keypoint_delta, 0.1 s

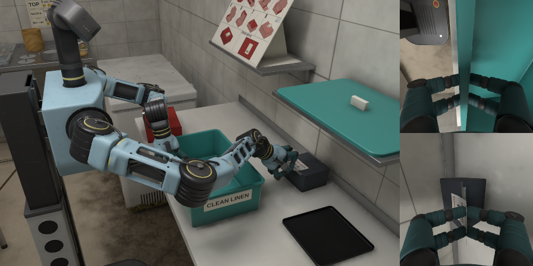R 304 672 962, 71 64 30, -59 77 -25, 0, tips 19 -6 108, 19 6 108, -19 6 107, -19 -7 108. L -102 667 936, 20 97 -15, 92 -13 37, 0, tips 18 7 109, 19 -7 108, -19 -8 108, -19 7 108. Base. Camera 1602, -1 48 87, 100 1 0

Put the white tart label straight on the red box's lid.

R485467494504497501498504499t500504497i500495496m500495497r500505496 L500499500t500496498i500506495m500506496r500494495 B500500500
